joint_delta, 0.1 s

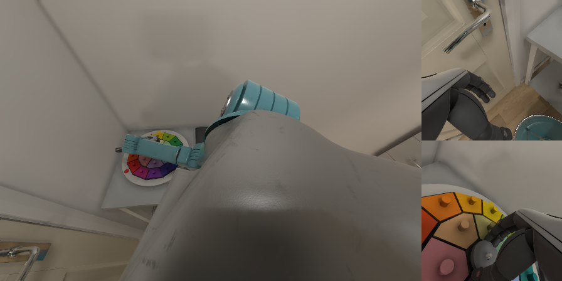R joints 20 13 -6 78 -23 -88 82, 469 -395 45, 0 0 -100, 19 -98 0, 46, tips 15 9 124, 24 69 126, 7 72 125. L joints 13 18 -31 131 20 -113 63, 312 109 172, -37 -30 -88, -87 -22 44, 60, tips 15 -9 124, 21 -84 125, 4 -84 125. Torso joints 422. Base. Head -73 52. Camera 57 -72 672, 18 -59 -78, -96 -29 0

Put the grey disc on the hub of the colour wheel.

R498499500504499498500485t500503500i500499500m500499500 L500500500500500500500501t500500500i500500500m500500500 B500500500
